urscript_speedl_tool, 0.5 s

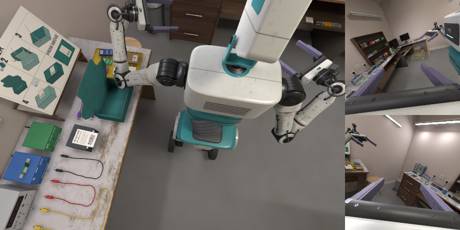R 556 683 556, -54 16 83, 81 -17 56, 128. L 9 624 707, 95 23 23, 18 23 -96, 128. Base. Camera 1792, 1 94 33, 100 -2 0

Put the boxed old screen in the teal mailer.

speedl(in_tool([0.000, 0.000, 0.000, 0.00, 0.00, 0.00]), a=5) # right
rq_move(0) # right
speedl(in_tool([0.000, 0.000, 0.000, 0.00, 0.00, 0.00]), a=5) # left
rq_move(0) # left
set_base([0.060, 0.000, 0.006])
